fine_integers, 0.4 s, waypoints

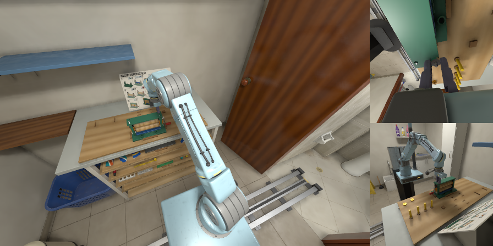R 668 100 1013, 0 -1 -100, 100 1 0, 17. Base. Camera 16 156 1544, 65 -25 -72, -35 -94 0
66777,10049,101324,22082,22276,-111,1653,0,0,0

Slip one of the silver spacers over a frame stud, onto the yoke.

66775,10048,100924,22079,22274,-100,36,-3,8,-1
